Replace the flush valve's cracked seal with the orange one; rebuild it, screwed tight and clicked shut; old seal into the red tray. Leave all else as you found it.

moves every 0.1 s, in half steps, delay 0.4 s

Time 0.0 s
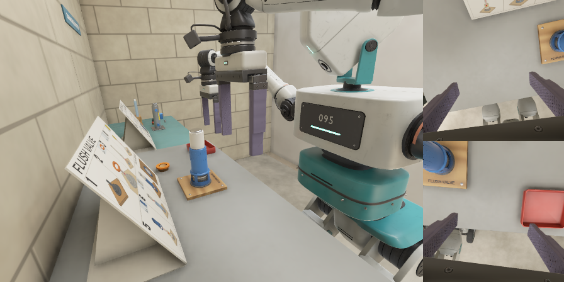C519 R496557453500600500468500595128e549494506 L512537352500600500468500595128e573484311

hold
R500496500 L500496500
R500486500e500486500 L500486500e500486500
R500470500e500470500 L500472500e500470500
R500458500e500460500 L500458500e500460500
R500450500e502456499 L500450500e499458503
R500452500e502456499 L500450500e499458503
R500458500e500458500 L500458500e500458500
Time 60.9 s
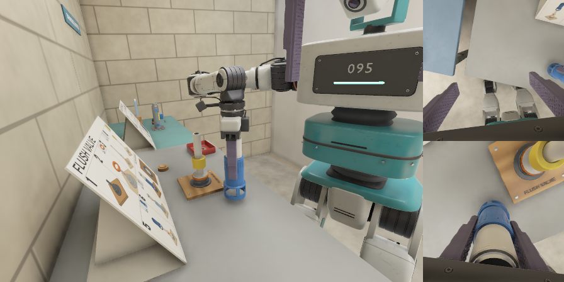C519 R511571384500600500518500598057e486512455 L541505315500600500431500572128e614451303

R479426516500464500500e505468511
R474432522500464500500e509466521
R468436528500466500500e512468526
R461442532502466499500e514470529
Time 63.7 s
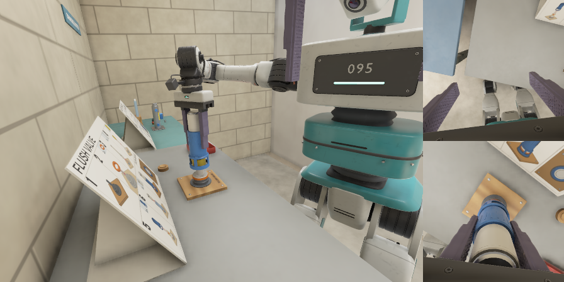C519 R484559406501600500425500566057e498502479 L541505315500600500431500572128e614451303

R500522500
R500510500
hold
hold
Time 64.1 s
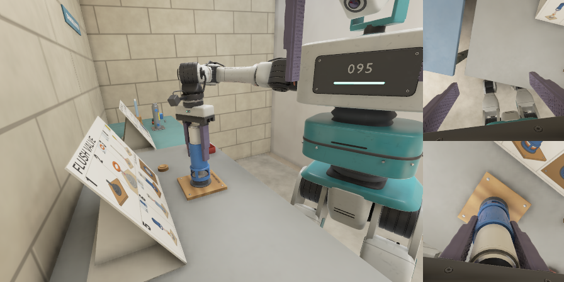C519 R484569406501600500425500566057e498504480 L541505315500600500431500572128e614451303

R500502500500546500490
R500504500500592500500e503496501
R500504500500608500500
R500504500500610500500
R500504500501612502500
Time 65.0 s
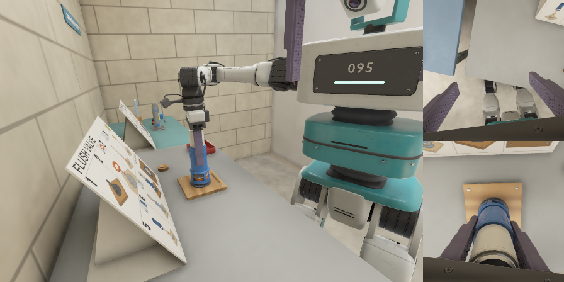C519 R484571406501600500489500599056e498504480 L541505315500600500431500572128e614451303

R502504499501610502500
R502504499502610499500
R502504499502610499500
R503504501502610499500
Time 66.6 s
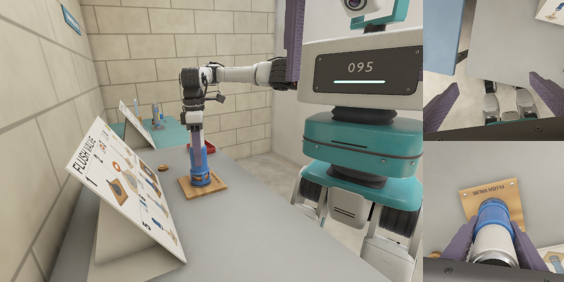C519 R484572406499600500492500400056e498504480 L541505315500600500431500572128e614451303

R502504499499524498500
hold
R500500500500492500500
R500498500500454500500
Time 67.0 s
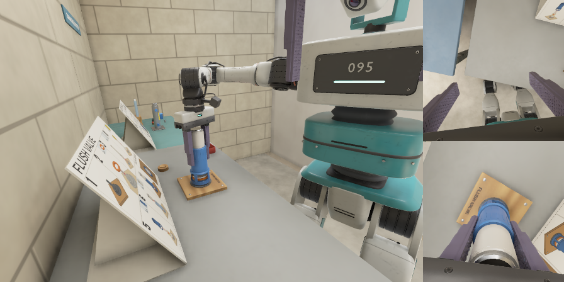C519 R484572406500600500422500437056e498504480 L541505315500600500431500572128e614451303

R499498498500412500500
R500500500500394500500
R500500500500390500500
R500500500500390500500
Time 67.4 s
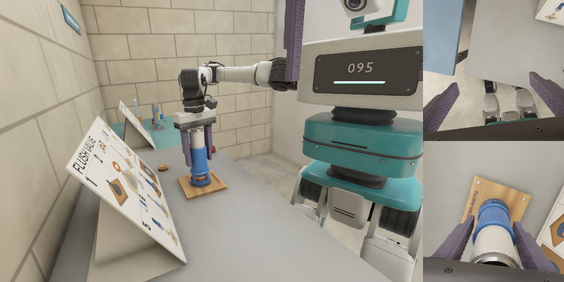C519 R484572406500600500417500444068e498504480 L541505315500600500431500572128e614451303

R500500500500390500500
R500500500500392500500
R500500500499392498500
R500500500499390498500e504496502
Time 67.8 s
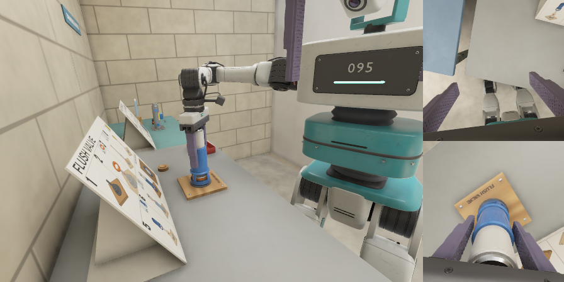C519 R484572406500600500477500403068e498504480 L541505315500600500431500572128e614451303

R498500501500390500500
R500500500498390501500
R500500500500390500500
R500500500500392500500
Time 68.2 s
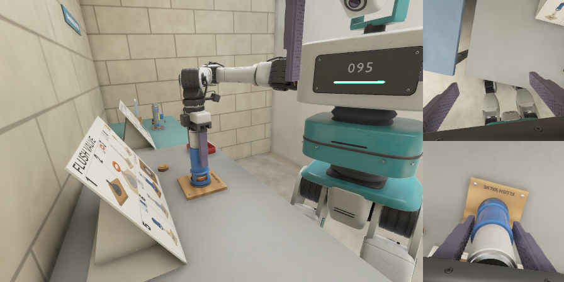C519 R484572406500600500556500417068e498504480 L541505315500600500431500572128e614451303

R500500500500392500500
R500500500500390500500
R500500500500390500500
R500500500500392500500e500494500 Le500502500
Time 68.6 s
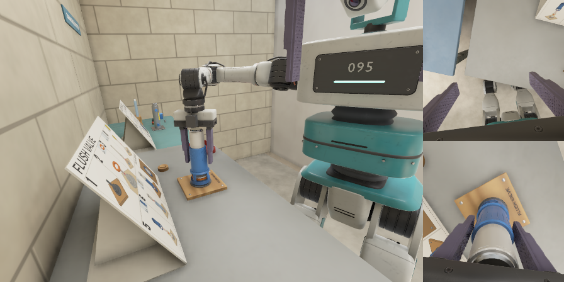C519 R484572406500600500599500486068e498504480 L541505315500600500431500572128e614451303

R500500500502392499500
R500498500500390500500
R501500502500390500500
R500500500500390500500
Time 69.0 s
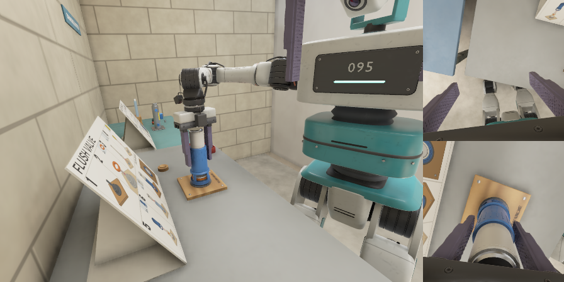C519 R484572406500600500577501564068e498505480 L541505315500600500431500572128e614451303

R500500500500392500500
R500500500500392500500
R500500500500398500500
R500500500502436499500
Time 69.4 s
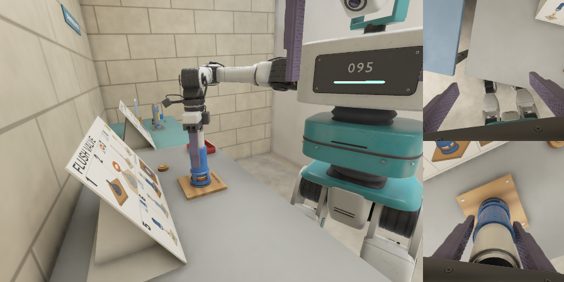C519 R484572406500600500505500600068e499504481 L541505315500600500431500572128e614451303

hold
hold
R500500500498500501460
R500500500498500501460
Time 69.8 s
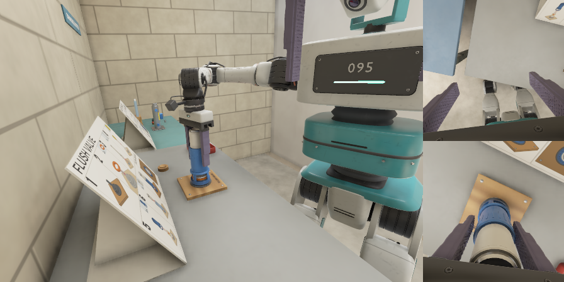C519 R484572406500600499431501573068e499505481 L541505315500600500431500572128e614451303

R500500500500500500460
R500500500500500500460
R502500499500500500490
R502500499500500500490
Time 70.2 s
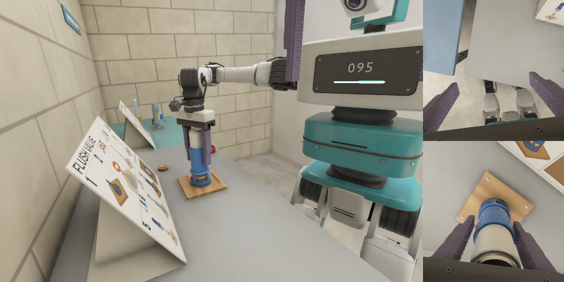C519 R484572406500600500424500565068e498505480 L541505315500600500431500572128e614451303

R502500499500500500490
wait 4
R502500499500546500500
R502500499500592500500
R502500499500610500500
R502500499500610500500
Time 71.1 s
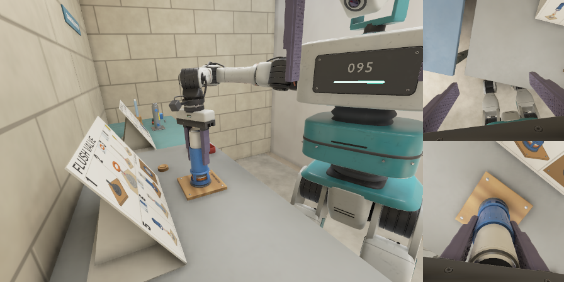C519 R484572406500600500424500566056e499505480 L541505315500600500431500572128e614451303

R502500499500610500500
R502500499500610500500
R502500499500610500500
R502500499500610500500
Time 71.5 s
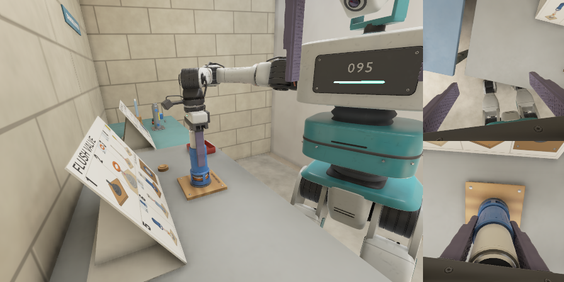C519 R484572406500600500480500598056e499505481 L541505315500600500431500572128e614451303

R502500499500610500500
R502502499500610500500e502494499
R502502499500610500500
R502502499500610500500
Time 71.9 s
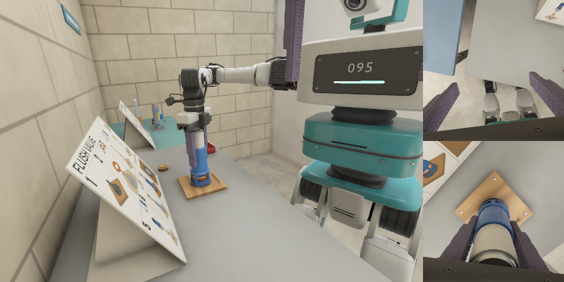C519 R484572406500600500558500581056e498505480 L541505315500600500431500572128e614451303

R502502499500610500500
R502502499500610500500
R502502499500610500500
R502502499500608500500
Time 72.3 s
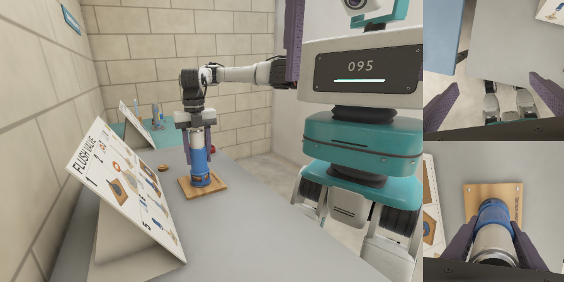C519 R484572406500600500599500511056e498505480 L541505315500600500431500572128e614450302

R502502499500608500500
R502502499500608500500
R502502499500602500500
R502502499500590500500
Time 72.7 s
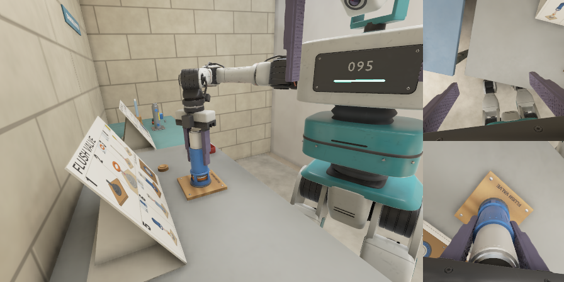C519 R484572406500600500575500434056e498505480 L541505315500600500431500572128e614450302

R502502499500576500500e500492500 Le500502500
R502500499500564500500
R502500499500552500500
R502500499500542500500
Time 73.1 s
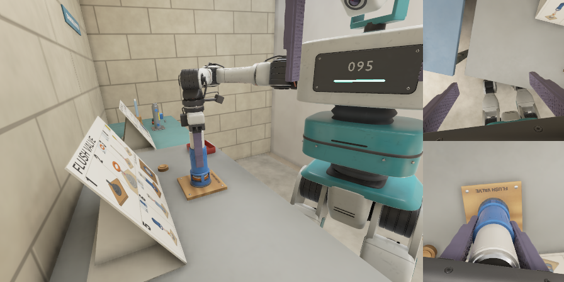C519 R484573406500600500507500400056e498505480 L541505315500600500431500572128e614450302

R502500499500532500500
R502500499500524500500
R502500499500518500500
R502500499500514500500
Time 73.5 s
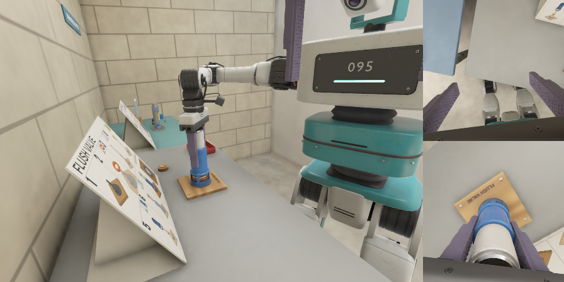C519 R484573406500600500464500407056e498505480 L541505315500600500431500572128e614451302

R502500499500512500500
hold
hold
R500500500500504500520
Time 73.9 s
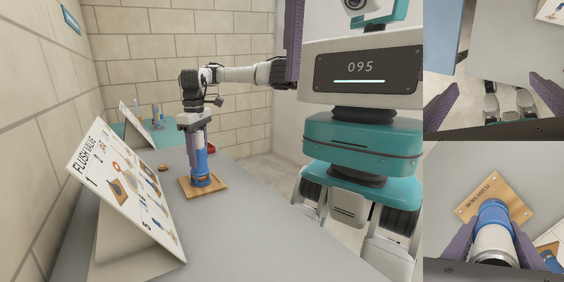C519 R484573406500600500450500413056e498505480 L541505315500600500431500572128e614451302

hold
hold
hold
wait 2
R500496500
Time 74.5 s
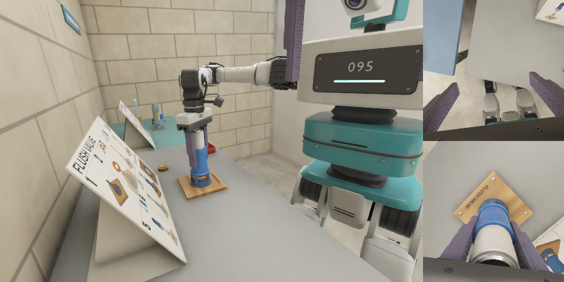C519 R484573406500600500448500414056e498505480 L541505315500600500431500572128e614451302

R500478500
R500454500
R499430498
R500414500
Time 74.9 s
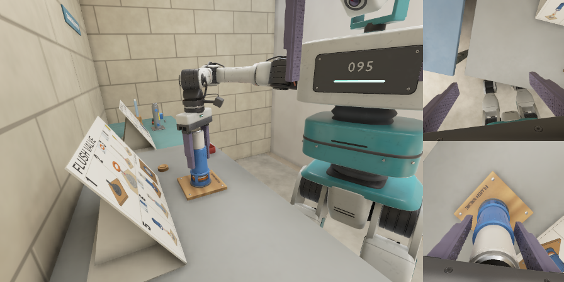C519 R484573406500600500447500415076e498505480 L541505315500600500431500572128e614451302

R500406500
R502406499
R506412498e491474482
R515422497502500499534e491468479
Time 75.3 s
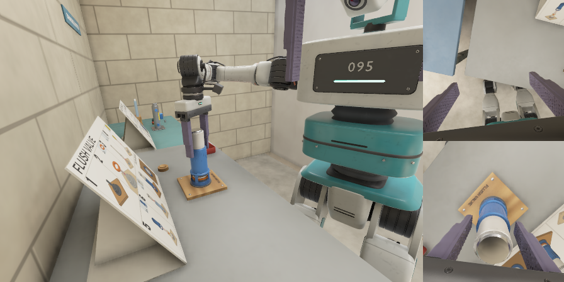C519 R484561406500600500447500415076e498503480 L541505315500600500431500572128e614451302

R539438494
R563452490
R579462489
R582468487
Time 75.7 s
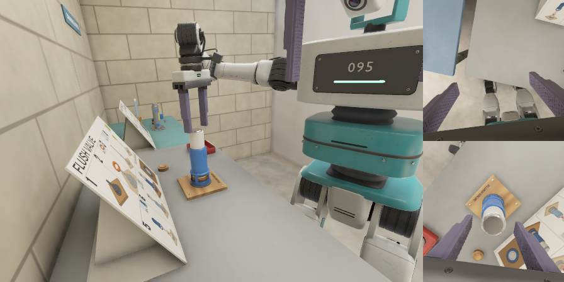C519 R485541406500600499447499415076e497499477 L541505315500600500431500572128e614451302

R572476489
R555484493
R530492495
hold
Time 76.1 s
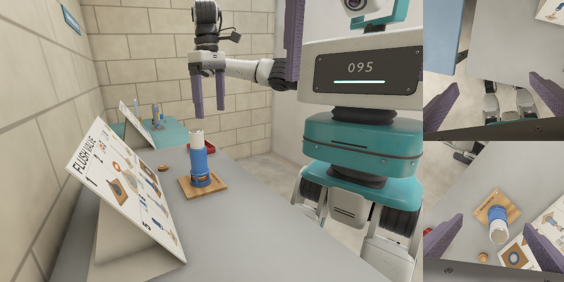C519 R499530404499600500447500415110e495494474 L541505315500600500431500572128e614451303

hold
R500500500
hold
hold
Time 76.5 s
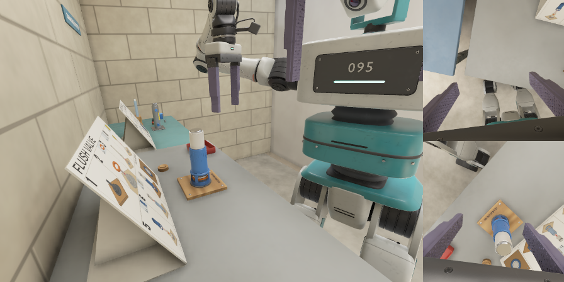C519 R509527403500600500447500415110e494490470 L541505315500600500431500572128e614451303

hold
hold
hold
hold
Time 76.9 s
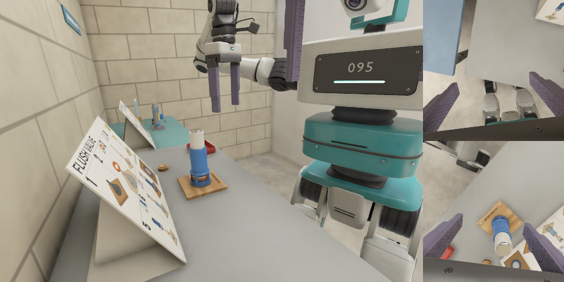C519 R509527403500600500447500415110e494490470 L541505315500600500431500572128e614451303

hold
hold
hold
hold
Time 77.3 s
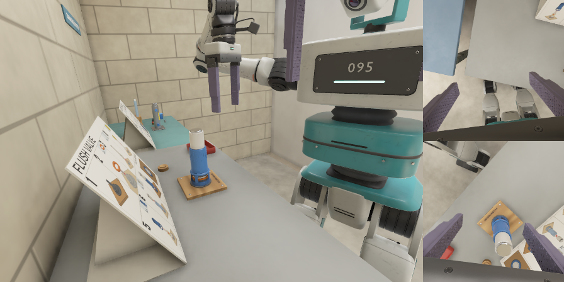C519 R509527403500600500447500415110e494490470 L541505315500600500431500572128e614451303

done
